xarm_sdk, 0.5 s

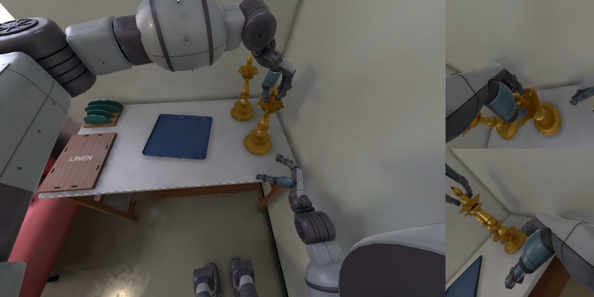R 437 -247 90, 74 57 -35, 58 -81 -8, 119, tips 21 -14 152, 30 130 154, 6 130 155. L 626 -257 302, 0 1 -100, -35 94 1, 32, tips 21 -31 153, 34 -83 154, 9 -85 154. Camera 177 -9 649, 56 -8 -82, -13 -99 0
right.set_servo_cartesian([437.3, -247.4, 89.8, -167.6, -68.9, 24.0])
right.set_gripper_position(850)
right.move_thumb(21.3, -13.6, 151.9)
right.move_index(29.9, 129.6, 153.6)
right.move_middle(5.8, 130.3, 154.5)
left.set_servo_cartesian([625.9, -257.2, 302.1, 179.3, 0.1, -159.4])
left.set_gripper_position(229)
left.move_thumb(21.3, -31.5, 153.0)
left.move_index(34.1, -83.3, 154.3)
left.move_middle(8.6, -84.7, 154.3)

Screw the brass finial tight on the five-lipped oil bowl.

right.set_servo_cartesian([438.0, -247.6, 89.5, -167.5, -68.9, 23.9])
right.move_thumb(21.2, -13.5, 151.9)
right.move_index(30.0, 129.5, 153.6)
right.move_middle(5.7, 130.2, 154.5)
left.set_servo_cartesian([624.6, -259.4, 301.6, 179.5, 0.5, -111.2])
left.set_gripper_position(241)
left.move_thumb(21.4, -30.2, 153.1)
left.move_index(34.2, -84.8, 154.3)
left.move_middle(9.6, -84.7, 154.3)
